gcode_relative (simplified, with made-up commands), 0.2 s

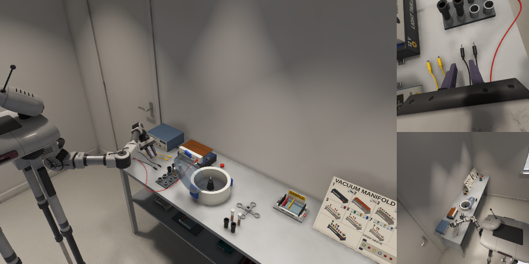R 787 -165 69, 1 -61 -79, -100 -1 0, 29. Base. Camera -134 -1388 1177, 64 56 -52, 65 -76 -1

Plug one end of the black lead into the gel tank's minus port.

G91 G1 X0.1 Y-10.5 Z-5.3 A0.0 B0.0 C-0.6 S28.7
